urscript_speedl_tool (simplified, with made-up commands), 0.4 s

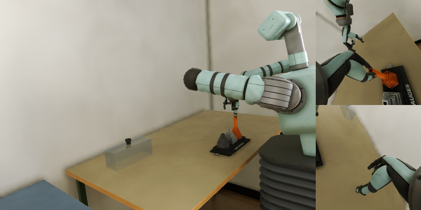R 414 359 1472, 0 100 0, -97 0 24, 41, tips 13 3 104, 13 75 105, 5 37 62. L 384 354 1286, 1 100 2, -20 2 -98, 4, tips 13 -27 105, 13 -51 106, 6 -37 53. Base. Camera 507, -2 20 98, 100 8 0

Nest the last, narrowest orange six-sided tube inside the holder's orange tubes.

right: speedl(in_tool([0.000, 0.000, 0.000, 0.00, 0.00, 0.00]), a=5)
right: rq_move(127)
right: set_thumb([0.000, 0.000, 0.000])
right: set_index([0.000, 0.000, 0.000])
right: set_middle([0.000, 0.000, 0.000])
left: speedl(in_tool([-0.001, -0.002, 0.020, 0.00, 0.00, 0.00]), a=5)
left: rq_move(255)
left: set_thumb([0.000, 0.000, 0.000])
left: set_index([0.000, 0.000, 0.000])
left: set_middle([0.000, 0.000, 0.000])
set_base([0.000, 0.000, 0.000])
